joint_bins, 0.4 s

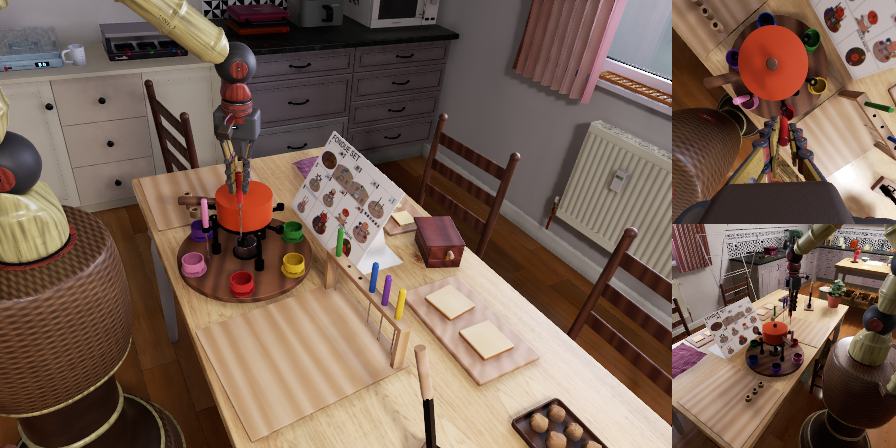R joints 30 -6 30 105 0 51 -65, 423 -227 313, 0 0 -100, 57 -82 -1, 12. Torso joints 249. Base. Camera -231 -1028 927, 65 50 -57, 65 -75 7

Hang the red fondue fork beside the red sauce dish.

128 139 141 131 128 102 128 0 128 128 128 128
